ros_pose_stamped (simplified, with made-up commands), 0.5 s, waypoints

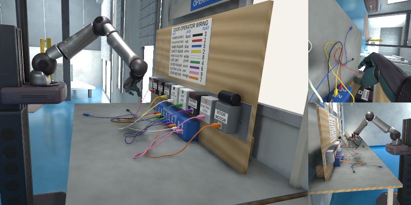R 513 -90 178, 55 47 -69, -65 76 0, 16, tips 15 25 125, 15 69 125, 6 44 74, -10 40 66, -21 40 59. Base. Camera 228 -1247 392, 32 93 -21, 95 -31 6
pose: {position: {x: 0.5135, y: -0.0899, z: 0.1780}, orientation: {x: -0.318, y: 0.864, z: 0.136, w: 0.367}}
gripper: {position: 0.0163}
thumb: {thumb_x: 0.0155, thumb_y: 0.0249, thumb_z: 0.1247}
index: {index_x: 0.0155, index_y: 0.0687, index_z: 0.1255}
middle: {middle_x: 0.0063, middle_y: 0.0438, middle_z: 0.0741}
ring: {ring_x: -0.0097, ring_y: 0.0400, ring_z: 0.0658}
little: {little_x: -0.0211, little_y: 0.0395, little_z: 0.0595}
base: {forward: 0.0000, left: 0.0000, turn_left: 0.000}

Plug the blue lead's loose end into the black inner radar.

pose: {position: {x: 0.4168, y: -0.0138, z: 0.1594}, orientation: {x: -0.578, y: 0.715, z: 0.250, w: 0.304}}
gripper: {position: 0.0161}
thumb: {thumb_x: 0.0154, thumb_y: 0.0250, thumb_z: 0.1247}
index: {index_x: 0.0154, index_y: 0.0684, index_z: 0.1254}
middle: {middle_x: 0.0062, middle_y: 0.0442, middle_z: 0.0736}
ring: {ring_x: -0.0097, ring_y: 0.0399, ring_z: 0.0658}
little: {little_x: -0.0208, little_y: 0.0396, little_z: 0.0595}
base: {forward: 0.0001, left: -0.0001, turn_left: 0.000}
